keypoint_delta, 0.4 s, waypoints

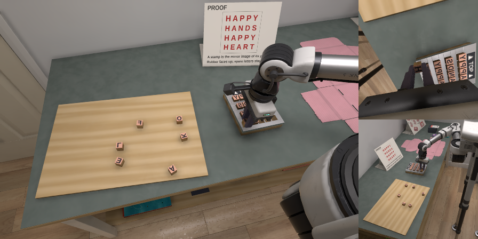R 210 527 357, -1 100 -1, -15 0 99, 19. Base. Camera 612, 0 83 56, 100 0 0

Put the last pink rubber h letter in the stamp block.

R594504538500501520503501483
